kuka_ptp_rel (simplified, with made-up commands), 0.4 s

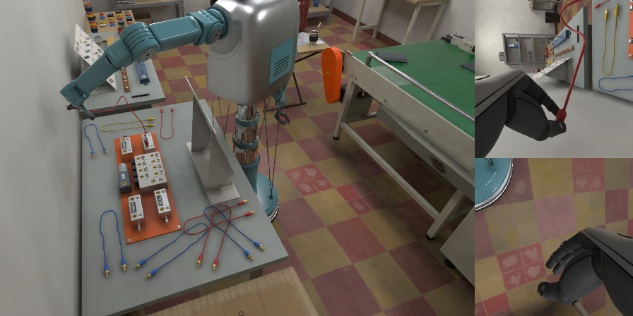R joints -14 16 -6 34 2 -24 5, -22 -415 604, -68 -22 -70, 73 -11 -67, 25, tips 15 27 124, 21 67 125, 4 67 126. L joints 21 102 -67 67 23 53 10, 351 677 1115, 66 28 -70, -48 87 -10, 2, tips 11 -34 125, 16 -58 126, 7 -45 63. Torso joints 470. Base. Camera -789 1124 1795, 45 -60 -67, -79 -61 2

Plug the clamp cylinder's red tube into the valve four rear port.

R: PTP_REL {A1 -0.87, A2 -0.09, A3 0.28, A4 1.34, A5 -0.82, A6 -0.37, A7 0.75}
R: GRIP(25.3)
L: PTP_REL {A1 0.08, A2 -0.12, A3 -0.69, A4 -0.71, A5 0.63, A6 0.90, A7 -0.47}
L: GRIP(0.0)
SET_base({forward -1.8, left 1.8, turn_left 0.60})
